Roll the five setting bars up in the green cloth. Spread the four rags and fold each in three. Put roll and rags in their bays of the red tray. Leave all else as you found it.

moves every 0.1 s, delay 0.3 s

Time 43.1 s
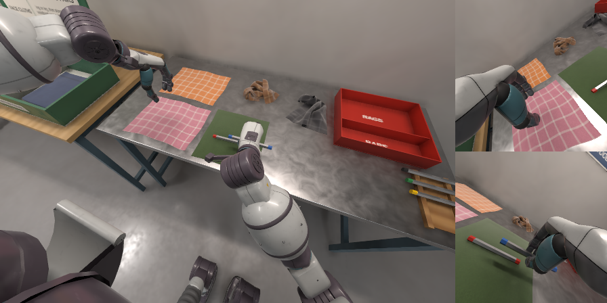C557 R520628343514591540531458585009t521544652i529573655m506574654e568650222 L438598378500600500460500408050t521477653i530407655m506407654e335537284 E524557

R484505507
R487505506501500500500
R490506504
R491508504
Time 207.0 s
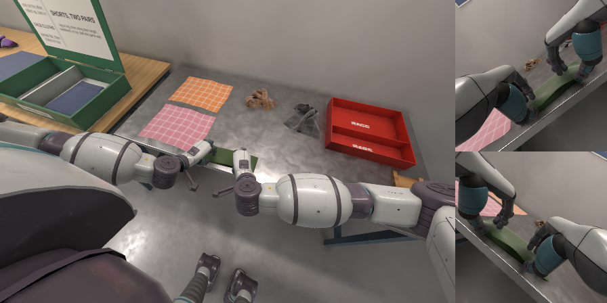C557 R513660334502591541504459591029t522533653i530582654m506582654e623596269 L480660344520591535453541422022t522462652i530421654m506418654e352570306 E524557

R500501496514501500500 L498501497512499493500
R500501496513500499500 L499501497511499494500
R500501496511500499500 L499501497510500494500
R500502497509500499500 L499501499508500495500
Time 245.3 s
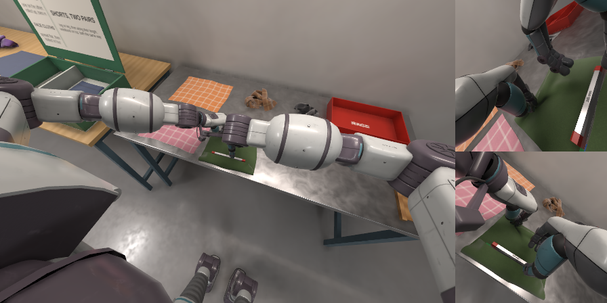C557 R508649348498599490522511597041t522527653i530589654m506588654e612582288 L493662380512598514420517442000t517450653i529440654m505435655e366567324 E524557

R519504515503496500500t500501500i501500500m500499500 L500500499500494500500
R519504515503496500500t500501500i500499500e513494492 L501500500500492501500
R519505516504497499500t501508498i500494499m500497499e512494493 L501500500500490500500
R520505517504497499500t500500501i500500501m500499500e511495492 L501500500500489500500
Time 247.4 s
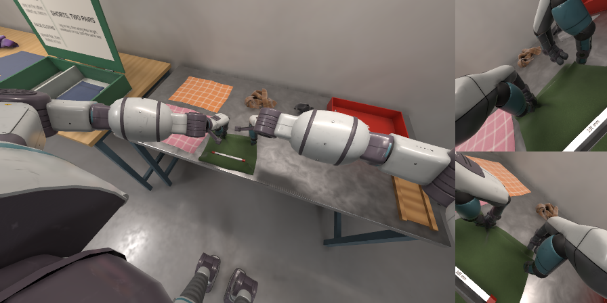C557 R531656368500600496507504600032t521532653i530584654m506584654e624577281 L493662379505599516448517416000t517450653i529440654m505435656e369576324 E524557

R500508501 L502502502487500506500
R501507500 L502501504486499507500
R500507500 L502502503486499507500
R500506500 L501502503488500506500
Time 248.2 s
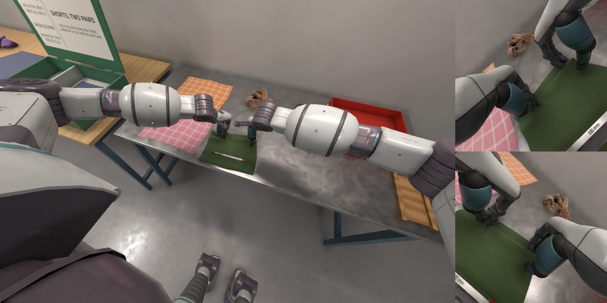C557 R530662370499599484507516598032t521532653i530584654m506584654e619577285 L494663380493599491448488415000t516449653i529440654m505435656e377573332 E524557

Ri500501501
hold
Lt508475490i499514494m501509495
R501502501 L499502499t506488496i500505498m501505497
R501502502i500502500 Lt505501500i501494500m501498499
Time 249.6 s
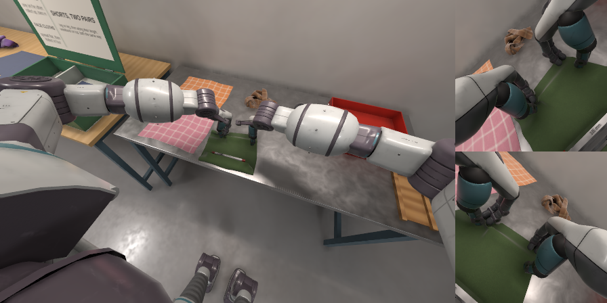C557 R531662373499599485507515599032t521532653i530584655m506584654e620577285 L494663381490599486448483416004t524454653i530430654m506431654e379573333 E524557

R505502507 L501500507t499506500i499491501m500494500
R505502507 L501501507t500508500i500489501m500492500
R505502507 L502501509t500509500i500487501m500491501
R505502508i500504500e498496503 L503501510t500506500m500494500
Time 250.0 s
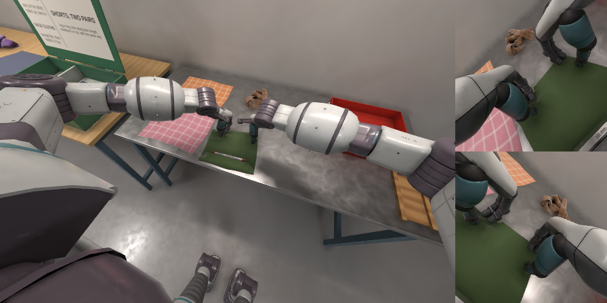C557 R533662375499599485507515599032t521532653i530584655m506584654e619577285 L494662384491599486448483416015t522459653i529422653m506426654e380572334 E524557

R505502508 L503502510i500491501m500497500
R505502508 L503502510i501494501
R504502508 L502503510i501496501
R504502508 L502503510i501497501
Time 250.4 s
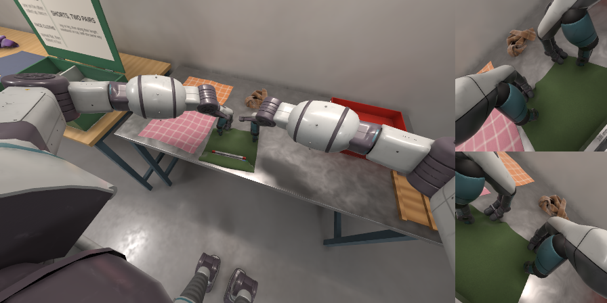C557 R534662378499599485507515599032t521532653i530584655m506584654e619576286 L495662387491599486448483416031t522466653i529414654m506418655e381572336 E524557

R504502507 L503503509i500498501
R504502507i500503501 L503503509
R504502507 L502503509i500498502
R504502507 L502503508
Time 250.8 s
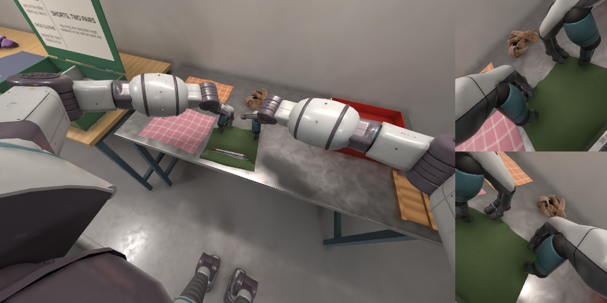C557 R536663381499599485507515599032t521532653i530585654m506584654e618576287 L496662391491599486448483416034t521468653i530412654m506416654e383573337 E524557

R504502506 L502503507i500497502
R503502506 L501503507
R503502506 L501503507i500496501
R503502505 L501503506
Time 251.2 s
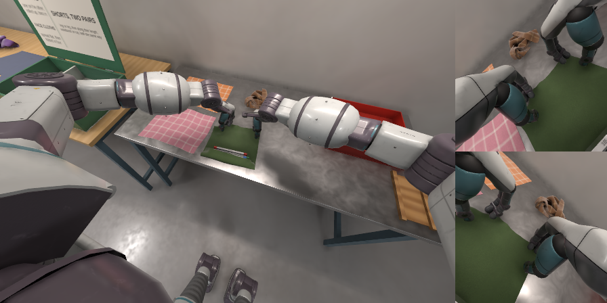C557 R538663384499599485507515599032t521532653i530584654m506584654e618576287 L497662394491599486448483416032t521468653i530415655m506416654e385573338 E524557

R503502504i500503501 L501503505
R502502503 L501503504
R502502502 L501503503
L500503502
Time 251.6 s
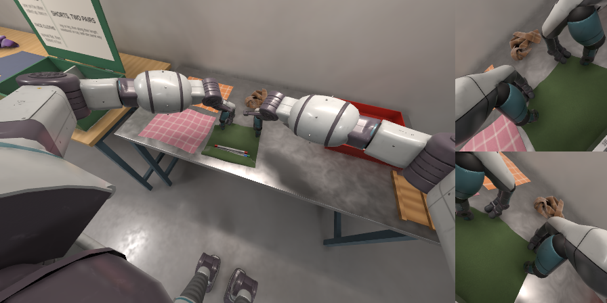C557 R539663386499599485507515599032t521532653i530584654m506584654e617576288 L498662397491599486448483416032t521468653i530416655m506416654e386574339 E524557

Li501495500
hold
hold
hold
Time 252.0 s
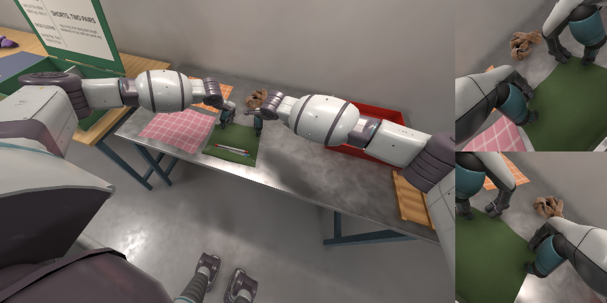C557 R539662386499599485507515599032t521532653i530584655m506584654e617576288 L498662398491599486448483416032t521468653i530416655m506416654e387574339 E524557

Li500495501
hold
hold
Li499496501
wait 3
Ri500503500
hold
hold
R501502501 Li501497501
hold
hold
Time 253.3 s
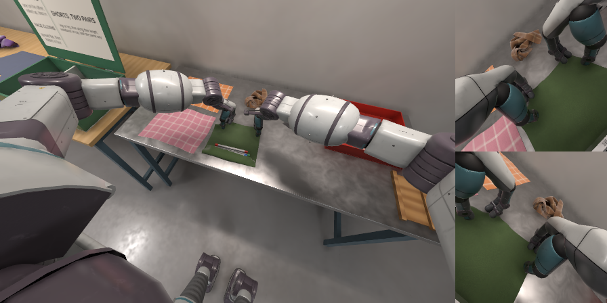C557 R539663386499599485507515599032t521532653i530585654m506584654e617576288 L498662398491599486448483416032t521468653i529415655m506416654e387574339 E524557

hold
hold
Li500497501
Ri500502501
Rm500501500
hold
hold
hold
hold
hold
Li500497500
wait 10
Ri500503500
hold
hold
Ri500502500
hold
Rm500499500
hold
Li499497501
Rm500500501
Ri500502501
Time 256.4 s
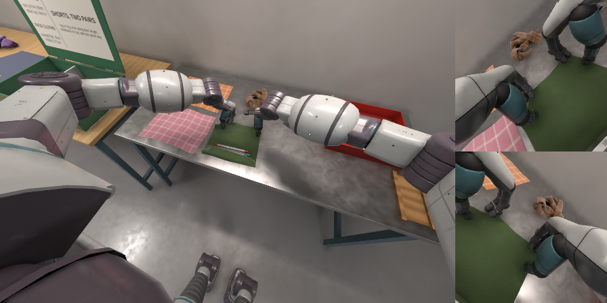C557 R540663386499599485507515599032t521532653i530585654m506584654e617576288 L498662398491599486448483416032t521468653i530416654m506416654e387574339 E524557

hold
Rm500501500 Li500497501
hold
Ri499501501 Li501498501
Rm500501500
hold
Ri500502500
hold
Li500497500
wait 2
L500503500
Ri501502500
R501501500499499500500t500497500i501505500m500503500 Lt500502500i500495500m500498500
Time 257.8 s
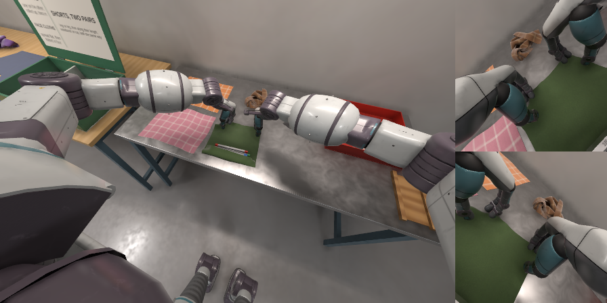C557 R539662387499599485507515599032t521532653i529584655m506584654e617576288 L498662398491599486448483416032t521468653i530416655m506416654e387574339 E524557

R500499500500497500500t500494500i501508500m500506500 L499503499i501494500
R500495500501496500500t500495500i500508500m500507500 L498502498t500502500m500498500
R500492500502494500500i500507500m500504500e506491499 L498502498t500503500i501492501m500497500
R500490500503492500500i499502500m500501500 L499502498i500493501
R499492500503490500500i500498500m500499500 L499502498t500503500i500492501m500497500
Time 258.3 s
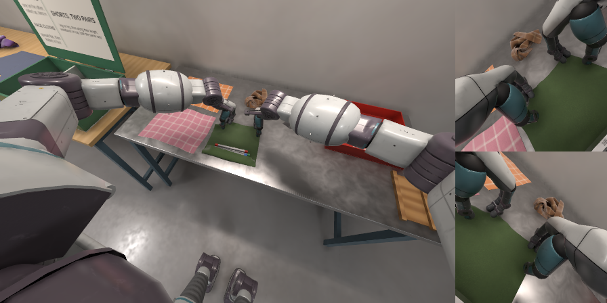C557 R539662386499599485504515599040t521528653i530589655m506588654e617575287 L498662397491599486448483416035t521470653i530415654m506414654e387574339 E524557

R499494500502490500500i500496500 Li500492501m500498500
R500498500502488501500i500497500 L499502499i500493501
R500500501502486501500
R500501502502484502500 L499503500501500500500
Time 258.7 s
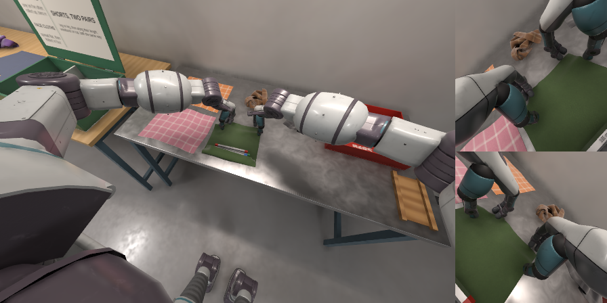C557 R540658386501599490492511599044t521526653i530592655m506590654e620572286 L497662397491599486448483416041t521472653i530410654m506411654e386574338 E524557

R498500503502482502500 L499504500502500499500
R499501503501481502500 L499504499503500498500i500496501
R498501503501480502500e501492502 L499504499503500498500i500497501
R498501503501480502500 L499504499503500498500
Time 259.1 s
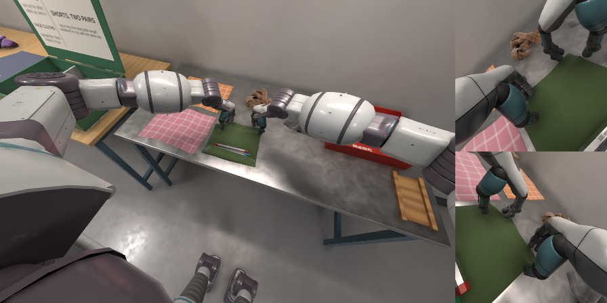C557 R539658387502600493471507596043t521526653i530590655m506590654e622571285 L497662397491599487448485416044t521473653i530408655m506410654e385574338 E524557

R499501504502480502500 L499504499502500499500
R499502504501480503500 L499504499502500499500i500498500
R499502504501480503500 L499504499502500499500
R498501504501480502500 L499504499502500499500e497499498
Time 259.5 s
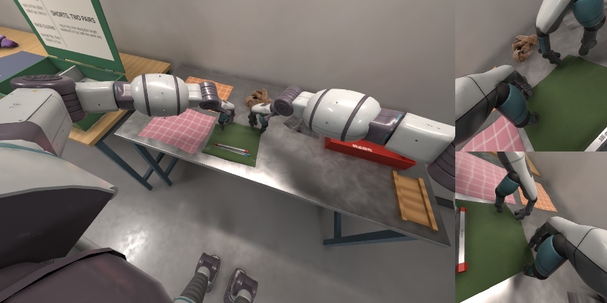C557 R539658388502600496448505585043t521526653i530590655m506590654e623568285 L497662396494599492448490415044t521473653i530409655m506410654e383574336 E524557

R498501504501480502500 L499504499502500498500e497499499
R498500505502480502500 L499504499502500498500i500499501
R499503504501481502500 L499504499503500498500
R499501505501481501500 L499504499503499499500
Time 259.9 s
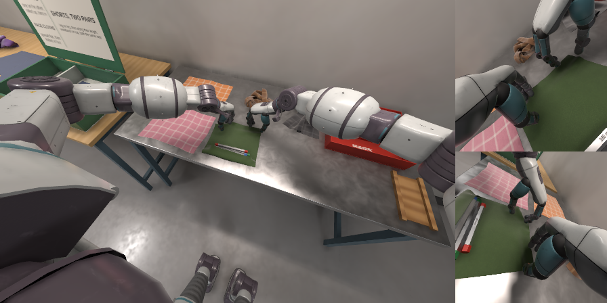C557 R538658390500600498423501564043t521526653i530590655m506590654e621571286 L497662396496600496447495415043t521473653i530409655m506410654e382574335 E524557

R498502504501482501500 L499504499503500499500i500499500
R498503504501484501500e486506508 L499504500503500498500
R499502503501488501500e487503508 L499504500502500498500
R500502502500492500500
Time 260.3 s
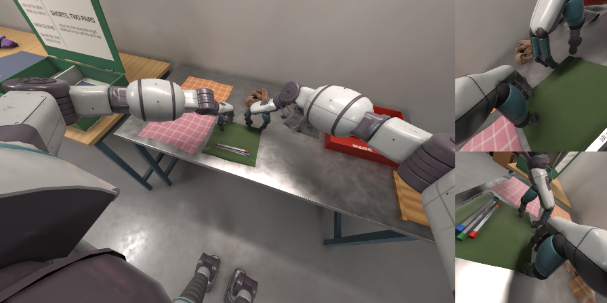C557 R537658391498600500409498541043t521526653i530590655m506590654e616577288 L497662396499600500448500415043t521473653i530410655m506410654e380574334 E524557

R500503501500495500500
R499505501 Lt501501500
R501507501
R500508501
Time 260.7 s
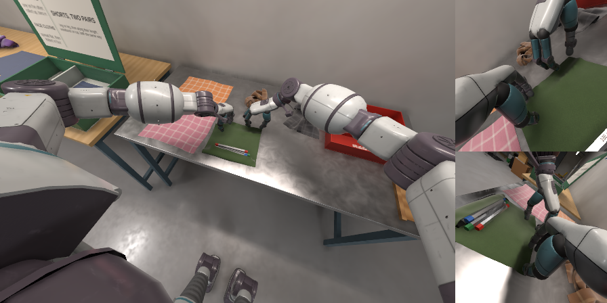C557 R536659393496600501403496525043t521526653i530590655m506590654e611580290 L497663396501600503447503415043t521473653i530410655m506410654e379575333 E524557

R500510500 Li500499500
R500509500 Li500500499
R500507500
R500506500
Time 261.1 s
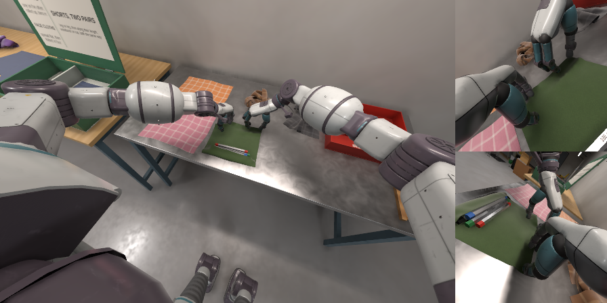C557 R536662393496600501403496524043t521526653i530590655m506590654e609581291 L497663396501600503447503415043t521474653i530410655m506410654e379575333 E524557

hold
Li500500501
Rt500499501
hold
Li500501500
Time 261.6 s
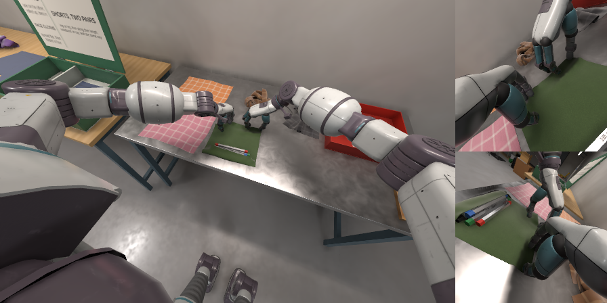C557 R536663393497600501403497525043t521527653i530590655m506590654e609582291 L497663396501600503447503415043t521473653i530410654m506410654e379575333 E524557

Lt502502501
hold
hold
Rt500498500
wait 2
R500505501t500501500i500498500m500498500 L499504499t501500500
R499505501t500505500i500497500 Lt500494499i500504499m500502499
R498505501t500501500i500499500m500499500 L498504499t501485497i500510498m500505499
R497505501t500504500i500497500m500497500 L498504499t502477494i500515496m500508498
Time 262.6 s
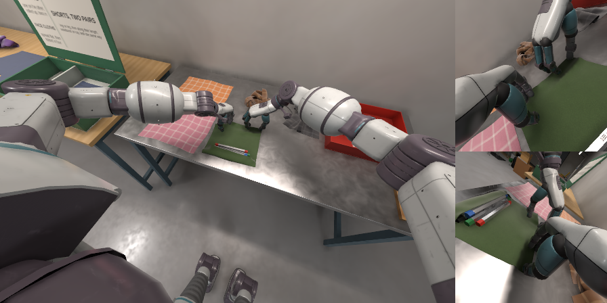C557 R536663393497600501403497525043t521527653i530590655m506590654e609582291 L497663396501600503447503415043t521473653i530411655m506410654e379575333 E524557

Rt500504500i500497500m500498500 L498503499t503471491i500518495m500510497
R497505500t501513498i500492499m500496499 L499502499t502477493i500515496m500509498
R497505500t500501500i500498500m500498500 L499501499501500500500t501487496i500509498m500507499
R497505500t500502500i500497500m500496500 L499501499t500494499
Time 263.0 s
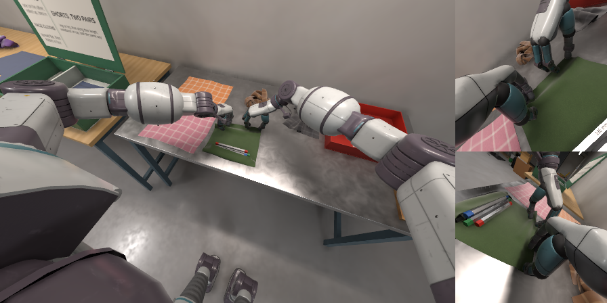C557 R536663393497600501403497525038t521528653i530587655m506587654e608582292 L496664395501600503447503415017t523456650i530423652m506416653e378575333 E524557

R498504500t500499501m500496500 L499501498t500496499i500506499m500503500
R498504500t500503500i500497500m500499500 L499501498t500499501i500505500m500501501
R497504500t501516496i500489497m500495498 L499501498t500502501i500503500
R497504500t503528491i500481494m500491497 L499502499t499503502i500502500m500500501
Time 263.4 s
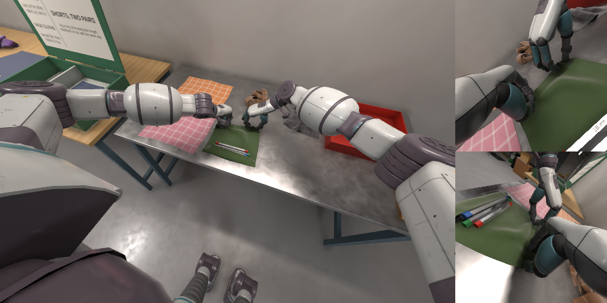C557 R535663393497600501403497525029t522535652i530583654m506584654e608582292 L496664395501600504447504415000t523446647i530428651m506424651e378575332 E524557

Rt503528491i499481494m500490497 L499502499t499504502i500501501m500500501
R498501501m500492498 L498501498t499502502
R498500501t502516494i499487496m500495499 Lt500497500i500502500m500502500
R497501500t502517493i500485495m500496499 L498502498t501493498i500505498m500504499
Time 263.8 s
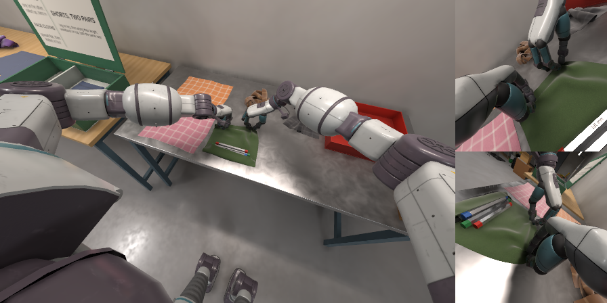C557 R534664393497600501403497524002t523551648i530570651m506576652e607583292 L496664394501600504447504415000t523448649i530430652m506425652e377575331 E524557

R498501500t502518493i500484495m500496500 L498503498i500505498
R498501501t502519492i500483494m500496499 Lt501491497i499507498m500504500
R498501501t502520492m500495499 L499502498t502485494i499511496m500504499
R498501501i500482493 L498502498t502481492i499514495m500505498
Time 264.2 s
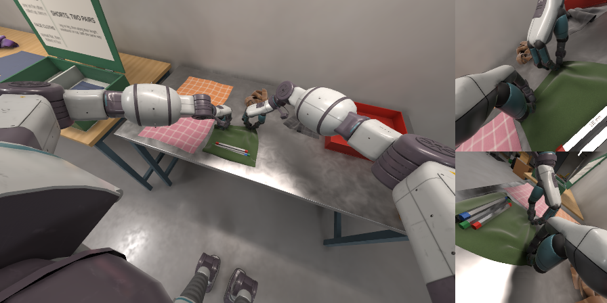C557 R533664394496600501403496525000t522552649i529571653m506570651e607583292 L495664393501600504447504415000t522449650i530430653m506428652e377575331 E524557

R498501501t502521491m501495499 L498503498t503478491i500516494m500506498
R498502501t502522491i500481493 Lt503479491
Rt502521491 L499503499
Rt501520492 Lt503482493i499516494
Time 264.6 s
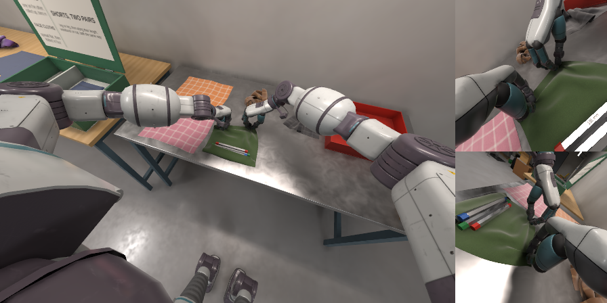C557 R532663394496600501403496524000t523552650i530571653m506568651e606583292 L495664392501600504447504415000t522448650i529430653m506432651e376575331 E524557

R500502500t502522491m500495498 Lt503481492i498517494m501503499
Rt502523490i497481492 L499503500t503479491i498519493m501504499
Rt502524490m500495498 Lt503478490i499520492m501505498
Ri498480492m500495498 Lt504477490m500505498
Li499520492m500505498
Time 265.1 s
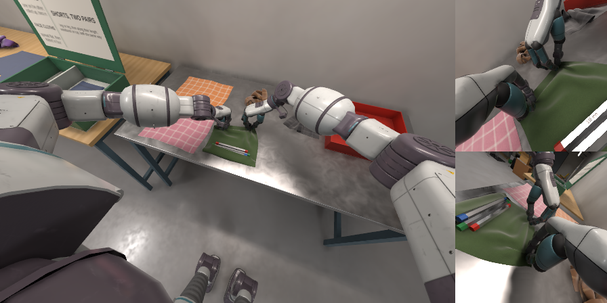C557 R532663394496600501403496525000t523552651i532569654m506567652e606583293 L495663392502600504447504415000t521446650i530430654m506434652e376575330 E524557

Ri500478491m500495498
Rt503525489m501494498 Lt503476489i498520491
Li499521491m501506497
hold
Li500521491
R500501500i499478491 L499503500m500506498
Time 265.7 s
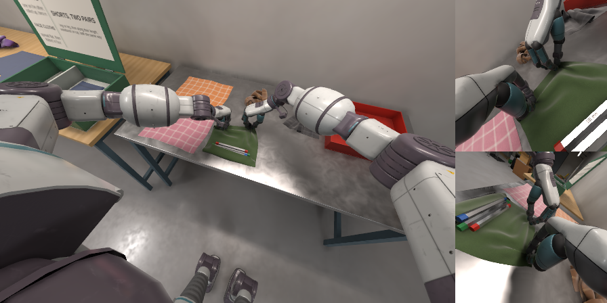C557 R532663394496600501403496524000t522552651i530570654m506566652e606583293 L495663392502600504447504415000t521446651i529430654m506434652e376575330 E524557

R500499500 L499501500
R500496499 L500498499
R499492498m500494498e505492501 L500495499
R499490497 L500493499t504475489
